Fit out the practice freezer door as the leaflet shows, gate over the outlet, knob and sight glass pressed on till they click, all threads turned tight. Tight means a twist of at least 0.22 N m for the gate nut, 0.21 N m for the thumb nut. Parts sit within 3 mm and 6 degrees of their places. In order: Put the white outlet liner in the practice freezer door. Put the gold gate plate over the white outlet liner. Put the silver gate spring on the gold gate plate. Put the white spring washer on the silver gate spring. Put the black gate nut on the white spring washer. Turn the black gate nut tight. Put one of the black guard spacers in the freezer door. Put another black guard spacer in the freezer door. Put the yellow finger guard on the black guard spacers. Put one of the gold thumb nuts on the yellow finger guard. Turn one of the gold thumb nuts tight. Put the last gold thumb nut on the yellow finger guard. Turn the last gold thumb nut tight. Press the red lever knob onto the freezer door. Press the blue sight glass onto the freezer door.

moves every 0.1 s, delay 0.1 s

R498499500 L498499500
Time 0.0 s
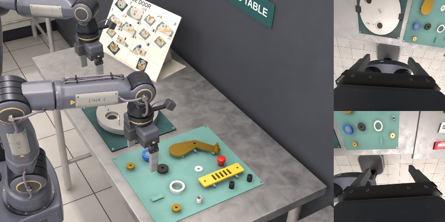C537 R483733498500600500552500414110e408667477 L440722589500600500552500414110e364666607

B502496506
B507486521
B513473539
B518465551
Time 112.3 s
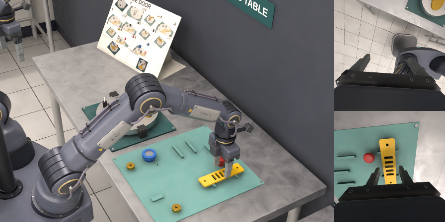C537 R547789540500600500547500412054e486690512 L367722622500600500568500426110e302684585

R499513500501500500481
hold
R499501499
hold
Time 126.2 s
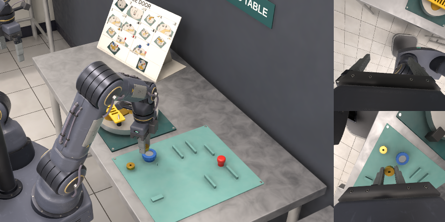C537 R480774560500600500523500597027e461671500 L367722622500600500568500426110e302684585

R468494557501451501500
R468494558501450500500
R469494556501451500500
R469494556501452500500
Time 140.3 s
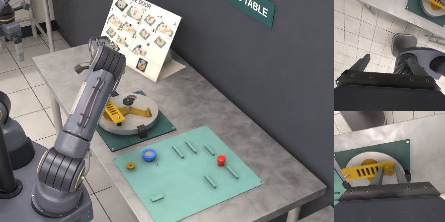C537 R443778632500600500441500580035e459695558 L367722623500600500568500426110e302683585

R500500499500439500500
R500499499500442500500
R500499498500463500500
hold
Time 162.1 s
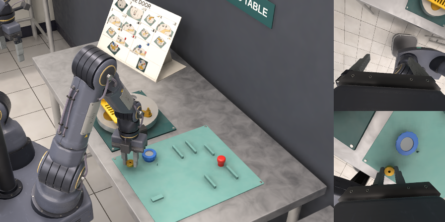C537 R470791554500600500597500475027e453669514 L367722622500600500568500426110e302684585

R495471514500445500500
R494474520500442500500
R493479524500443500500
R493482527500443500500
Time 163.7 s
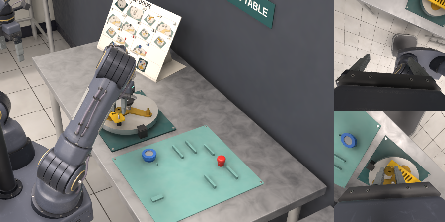C537 R459770601500600499404500528027e466679530 L367722623500600500568500426110e302684585

R499506502501499500500
hold
hold
hold
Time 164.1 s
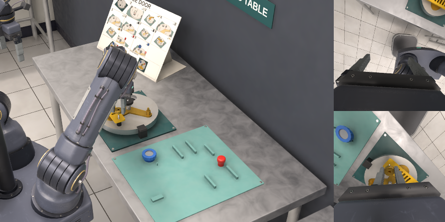C537 R459772602500600500404500527027e466680531 L367722623500600500568500426110e302684585

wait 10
R499502498
R499504498
R500505498
R500505498
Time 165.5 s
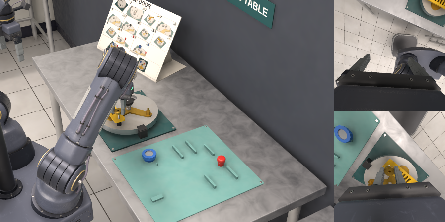C537 R459773602500600500404500527027e467680532 L367722623500600500568500426110e302684585

R500505498
R500505499
R500505499
R499505499
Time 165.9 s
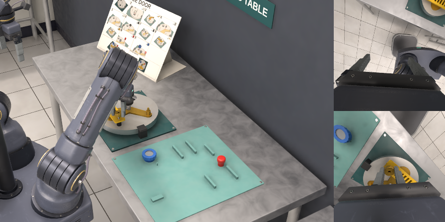C537 R459776602500600500404500527027e467681533 L367722623500600500568500426110e302684585

R499504499
R500503499
hold
hold
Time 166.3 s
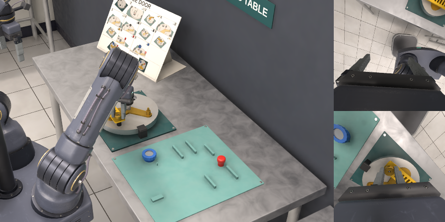C537 R459777602500600500404500527027e467682533 L367722623500600500568500426110e302684585

R500500499500525500507
R499500499500550500500e483492503
R499500499500562500500
R499500499500563500500
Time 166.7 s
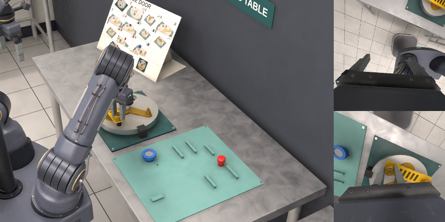C537 R458777602500600500426500567027e464680534 L367722623500600500568500426110e302684585

R500500499500562500500
R500500499500561500500
R500500499500561500500
R500500499500562500500
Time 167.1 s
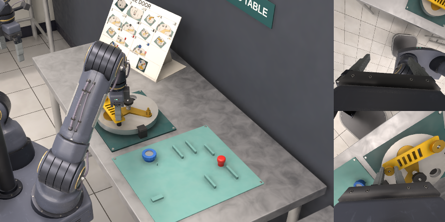C537 R458777602500600500505500600028e457677535 L367722623500600500568500426110e302684585

R500500499500562500500e479495506
R500500499500562500500
R500500499500562500500
R500500499500563500500
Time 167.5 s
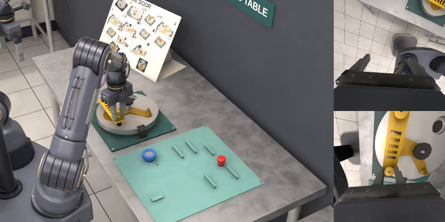C537 R459777602500600500588500548028e447675538 L367722623500600500568500426110e302684585

R500500499500562500500
R500500498500562500500
R500500498500562500500e477499507
R500500498500562500500
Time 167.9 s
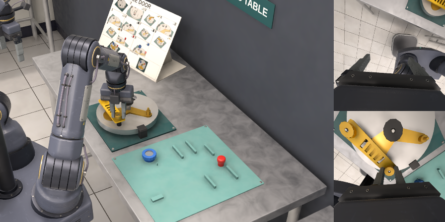C537 R459777602500600500596500473028e441674540 L367722623500600500568500426110e302684585

R500500498500562500500
R500500498500562500500
R500500498500562500500
R500500498500561500500e474505510
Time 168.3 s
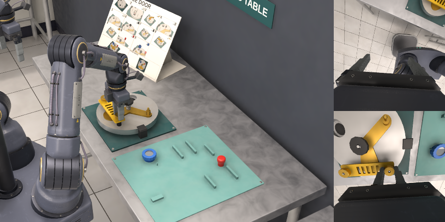C537 R459777602500600500538500408028e432674543 L367722623500600500568500426110e302684585

R500500498500561500500
R499500498500562500500
R499500498500561500500
R499500498500555500510
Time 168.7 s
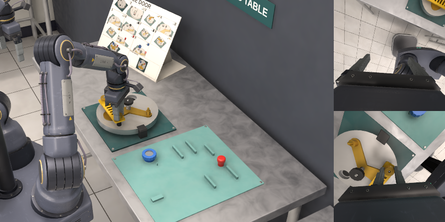C537 R459777602500600500443500418028e419677549 L367722623500600500568500426110e302684585

R499500499500512500508
R500500499500467500500
R500500499500442500500e521492491
R500500499500437500500
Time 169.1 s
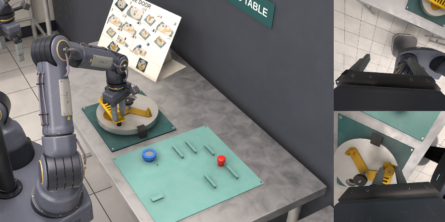C537 R459777602500600500452500412036e419677549 L367722623500600500568500426110e302684585

R500500499500437500500
R500499499500438500500
R500499499500437500500
R500499499500438500500
